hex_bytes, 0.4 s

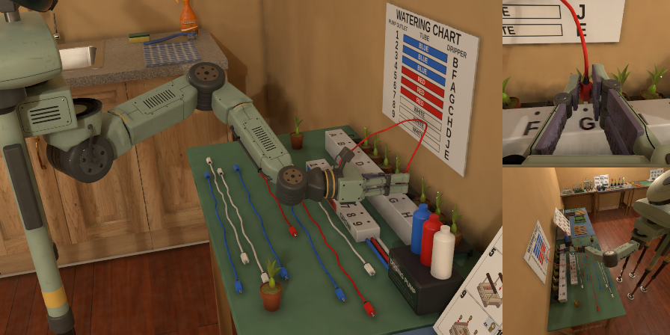R 294 612 1147, 99 7 11, 11 0 -99, 13. Base. Camera 720, -3 44 90, 100 6 0

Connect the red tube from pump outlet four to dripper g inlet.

73D7FE815800800800FFC800800800
